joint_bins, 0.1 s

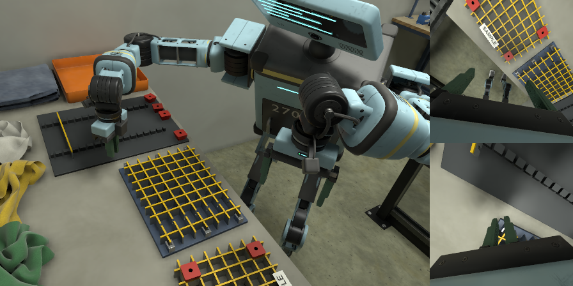R joints 99 77 -67 103 85 -93 -72, 463 -469 70, 1 -1 -100, -99 -12 0, 13. L joints 133 15 -78 78 99 -107 65, 540 59 257, 0 0 -100, 0 -100 0, 110. Torso joints 360. Base. Camera 1065 76 730, -74 -28 -61, -42 90 10

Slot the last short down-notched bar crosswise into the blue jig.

126 134 130 119 130 130 128 31 128 128 128 128 128 128 128 255 128 128 128 128
